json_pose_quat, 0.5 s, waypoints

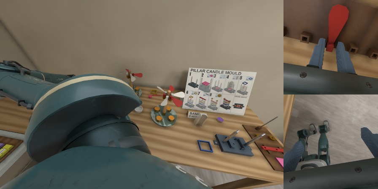R 411 -301 1296, 0 0 -100, 0 -100 0, 110. L -62 702 848, 1 -1 -100, -81 59 -1, 22. Base. Head 61 41. Camera 71 74 1360, 37 66 -65, 87 -49 0
{"right": {"position": [0.411, -0.301, 1.296], "rotation": [0.000, 1.000, 0.000, 0.000], "gripper": 0.110}, "left": {"position": [-0.062, 0.702, 0.848], "rotation": [0.001, -0.453, 0.891, -0.005], "gripper": 0.022}, "base": [0.000, 0.000, 0.000], "head": [1.061, 0.711]}

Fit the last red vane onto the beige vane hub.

{"left": {"position": [-0.061, 0.702, 0.846], "rotation": [0.001, -0.453, 0.891, -0.004], "gripper": 0.007}}
